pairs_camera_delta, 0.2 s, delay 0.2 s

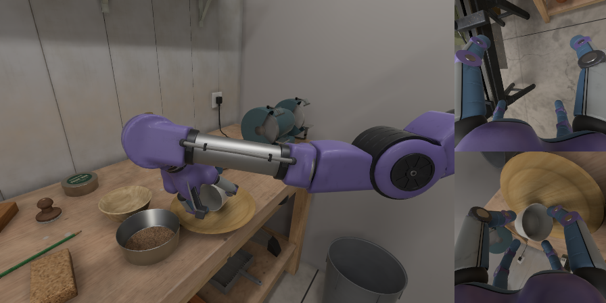R -42 94 609, 33 42 84, -88 -20 44, 85, tips 0 -52 179, 61 0 189, 1 52 179, -47 0 179. L 55 161 -205, -44 86 27, 2 -29 96, 195, tips 0 110 179, 110 0 179, 0 -110 179, -110 0 179. Camera 402, 1 -92 -38

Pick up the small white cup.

R: position x=+7 y=-2 z=+3 rotation rx=-11.7 ry=-3.9 rz=+11.3 grip=+1 thumb thumb_x=+0 thumb_y=-1 thumb_z=+0 index index_x=+28 index_y=+0 index_z=-2 middle middle_x=+0 middle_y=+1 middle_z=+0 ring ring_x=+0 ring_y=+0 ring_z=+0 | L: position x=+0 y=+0 z=+0
